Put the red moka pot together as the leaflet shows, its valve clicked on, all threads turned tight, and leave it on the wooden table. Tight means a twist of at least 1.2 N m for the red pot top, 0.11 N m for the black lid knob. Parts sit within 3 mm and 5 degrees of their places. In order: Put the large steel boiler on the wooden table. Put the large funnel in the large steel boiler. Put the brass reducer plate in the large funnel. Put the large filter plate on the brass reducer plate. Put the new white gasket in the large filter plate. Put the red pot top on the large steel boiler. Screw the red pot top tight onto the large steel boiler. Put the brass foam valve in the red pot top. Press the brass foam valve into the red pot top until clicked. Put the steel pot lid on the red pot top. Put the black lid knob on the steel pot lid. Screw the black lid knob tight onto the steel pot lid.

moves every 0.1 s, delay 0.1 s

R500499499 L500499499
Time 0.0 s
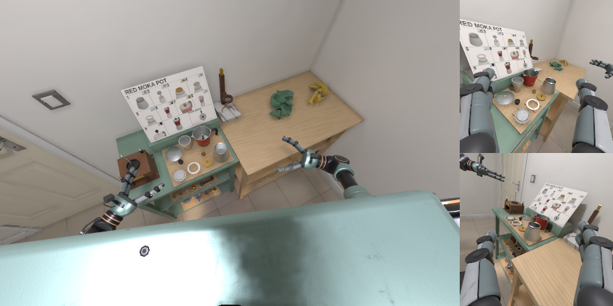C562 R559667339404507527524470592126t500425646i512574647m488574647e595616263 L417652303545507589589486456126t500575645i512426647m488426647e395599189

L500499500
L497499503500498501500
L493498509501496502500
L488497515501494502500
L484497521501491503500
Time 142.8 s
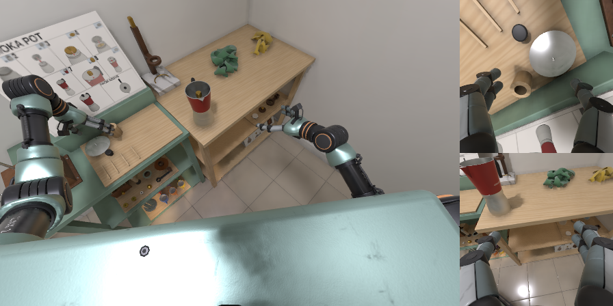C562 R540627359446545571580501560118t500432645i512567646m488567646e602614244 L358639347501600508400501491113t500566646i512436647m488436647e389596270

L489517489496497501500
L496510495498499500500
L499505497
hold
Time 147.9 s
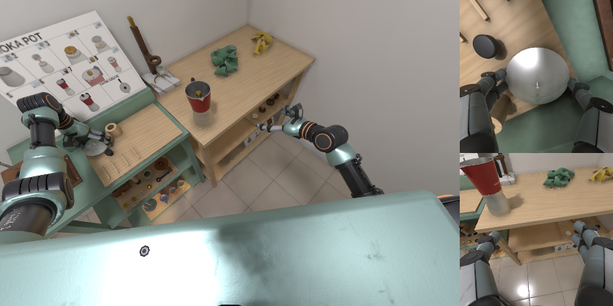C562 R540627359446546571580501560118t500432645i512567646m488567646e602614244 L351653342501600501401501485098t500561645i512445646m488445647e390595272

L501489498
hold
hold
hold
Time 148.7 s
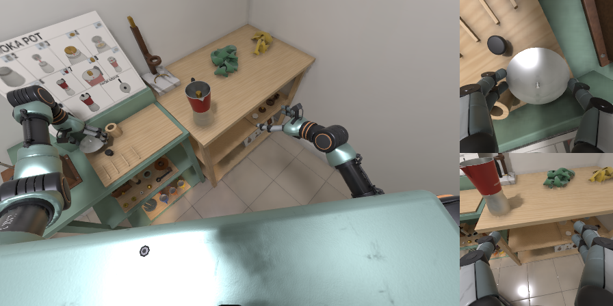C562 R540627359446545571580501560118t500432645i512567646m488567646e602614244 L353644344500600503401500484098t500561645i512446646m488446647e389594271

L528470512509498500500
L537470518511498500500
L545472522513497499500
L550474524514497498500
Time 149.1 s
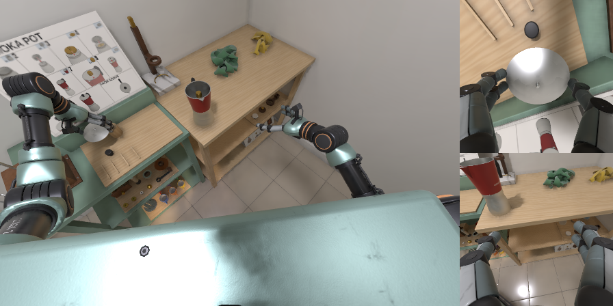C562 R540627359446545571580501560118t500432645i512567646m488567646e602614244 L366633350499599516402502481098t500561645i512446646m488446647e390597269

L549476523512498497500
L549476522511499497500
L548477522509499496500
L548478521507499495500
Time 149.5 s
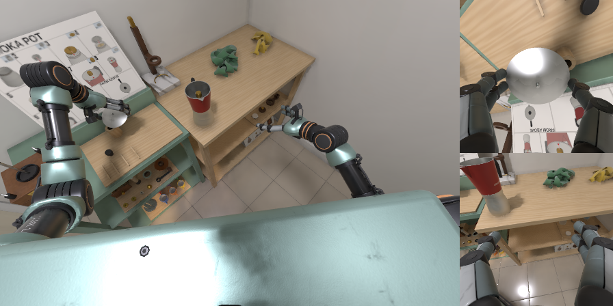C562 R540627359446545571580501560118t500432645i512567646m488567646e601614244 L386623361501594533403509479098t500561645i512446646m488446647e398603271

L549479521505499494500
L549481520503499495500
L551481520500499495500
L551482519498499496500
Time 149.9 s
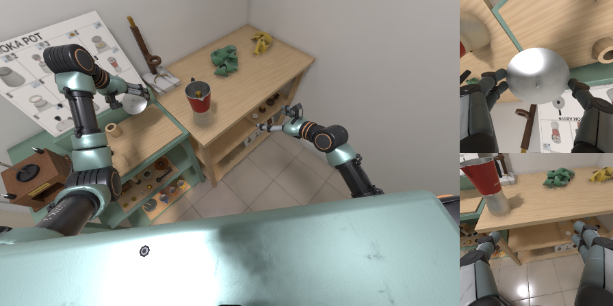C562 R540627359446545571580501560118t500432645i512567646m488567646e601614244 L410614372509592538404518478098t500561645i512446646m488446647e416603283

L552483519496499497500
L552485517493499498500
L554485516491499499500
L554485516490499501500
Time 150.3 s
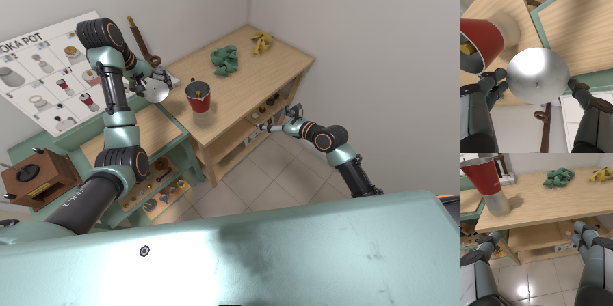C562 R540627358446545571580501560118t500432645i512567646m488567646e601614244 L433607380511595529405519474098t500561645i512446646m488446647e434594296

L553487515488499503500
L552488513488499504500
L547492510489499505500
L538497508491499505500
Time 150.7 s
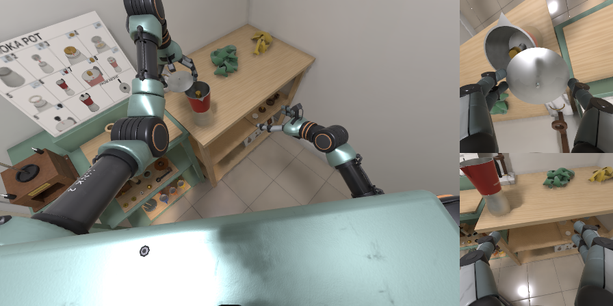C562 R540627358446545571580501560118t500432645i512567646m488567646e601614244 L455603386505599512405508470098t500561645i512446646m488446647e449576305

L528502505493499504500
L517506502496500502500
L509507500498500501500
L503505499
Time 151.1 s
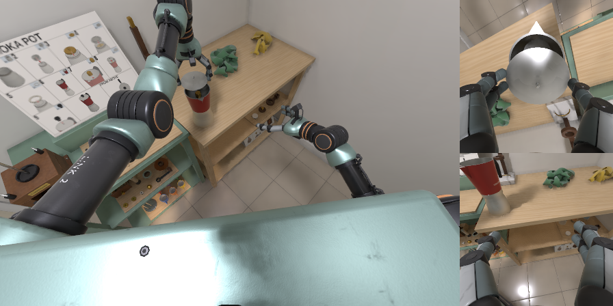C562 R540627358446545571580501560118t500432645i512567646m488567646e601614244 L464605388500600504405502469098t500561645i512446646m488446647e453565308

L500502499
hold
hold
hold
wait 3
